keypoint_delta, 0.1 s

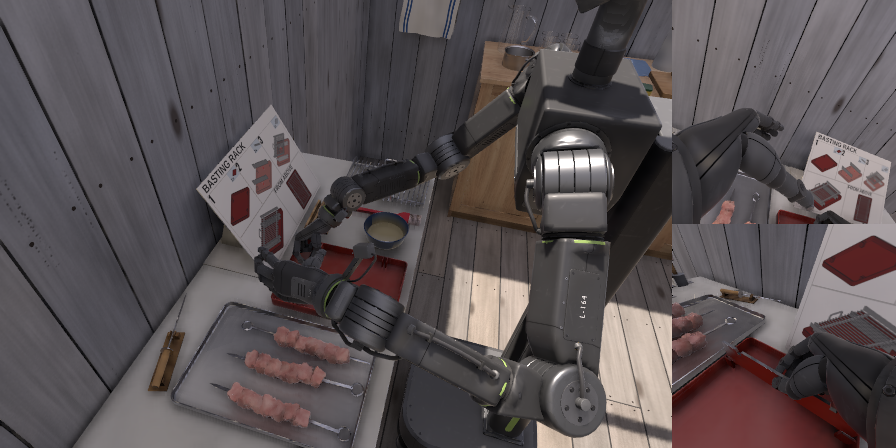R -61 803 724, 0 83 -56, -99 7 10, 0, tips 13 34 104, 18 47 103, 4 46 101, -8 34 55, -18 33 50. L -66 515 485, -14 37 92, 99 10 11, 81, tips 13 10 103, 18 -89 104, 3 -90 105, -11 -90 102, -24 -88 86. Base. Camera 858, 1 68 74, 100 -1 0

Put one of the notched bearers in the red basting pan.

R501508501504500499495500500t500509497i500495498m500496497r500500500l500500500 L500500500500500500500500500t500500500 B500500500
